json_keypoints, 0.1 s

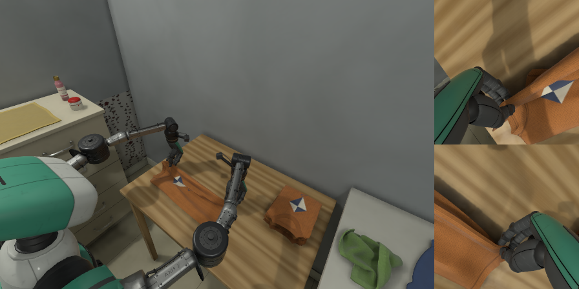R 632 -193 61, -67 1 -74, 74 0 -67, 0, tips 16 46 121, 24 58 125, 3 57 124, -13 52 122, -28 55 109. L 637 162 61, -66 -1 -75, -75 1 66, 0, tips 16 -43 123, 20 -59 126, 3 -56 124, -13 -51 122, -27 -54 109. Base. Camera 165 -473 812, 63 46 -63, 61 -79 3
{"right": {"points": [712.4, -193.5, 150.6, 624.7, -192.5, 68.1, 639.5, -192.5, 54.7], "thumb": [15.8, 46.4, 121.4], "index": [23.9, 58.1, 125.1], "middle": [3.4, 57.0, 124.3], "ring": [-12.6, 52.4, 121.8], "little": [-27.8, 54.6, 109.5]}, "left": {"points": [716.0, 162.6, 151.1, 629.2, 161.9, 67.6, 644.3, 161.6, 54.4], "thumb": [16.4, -43.2, 122.9], "index": [20.0, -58.8, 125.9], "middle": [3.2, -55.8, 124.5], "ring": [-12.9, -51.0, 122.0], "little": [-27.2, -53.5, 109.1]}, "base": [0.0, 0.0, 0.000]}

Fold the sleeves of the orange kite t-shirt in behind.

{"right": {"points": [714.5, -193.6, 148.8, 626.5, -192.7, 66.6, 641.8, -192.6, 52.8], "thumb": [19.0, 72.7, 106.5], "index": [19.8, 40.3, 117.8], "middle": [4.1, 49.3, 120.5], "ring": [-12.6, 52.8, 121.8], "little": [-27.8, 54.5, 109.5]}, "left": {"points": [718.5, 162.3, 149.5, 631.7, 161.6, 66.1, 646.7, 161.3, 52.8], "thumb": [19.4, -73.7, 105.9], "index": [20.0, -37.8, 117.3], "middle": [4.2, -47.4, 120.6], "ring": [-12.9, -50.8, 122.0], "little": [-27.1, -53.5, 109.1]}, "base": [-0.1, 0.0, 0.000]}
